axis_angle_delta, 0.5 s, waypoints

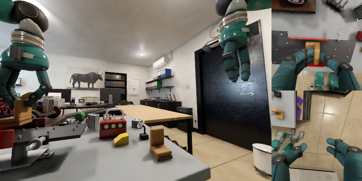R 393 -348 217, 0 0 -100, 35 -94 0, 48, tips 0 -33 145, 12 32 147, -12 32 147. L 464 242 141, 0 0 -100, 18 -98 0, 8, tips 0 13 145, 12 -12 147, -12 -12 147. Base. Camera 178 -14 153, 99 -16 7, -16 -99 0

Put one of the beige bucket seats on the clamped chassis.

right position: 0.0 0.0 0.0; rotation: -0.03 0.05 1.00 0.3; index: 0.0 0.0 0.0; middle: 0.0 0.0 0.0
left position: 0.1 -0.4 -0.4; rotation: 1.00 -0.03 -0.06 1.6; gripper: 0.0; thumb: 0.0 -1.4 -0.6; index: 0.0 1.1 -0.5; middle: 0.0 1.1 -0.5
base: 0.0 0.0 0.0
